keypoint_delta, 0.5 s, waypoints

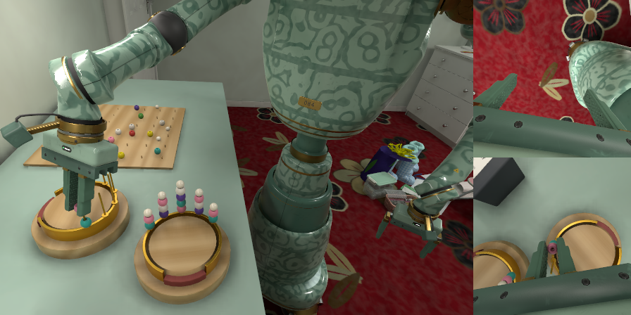R -243 351 327, -14 94 -30, -92 0 40, 17. L 541 627 505, 1 100 0, -85 1 53, 110. Base. Camera 1282, 5 57 82, 100 -8 0

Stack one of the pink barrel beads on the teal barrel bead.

R500520501484500505515500492 L500500500 B500500500
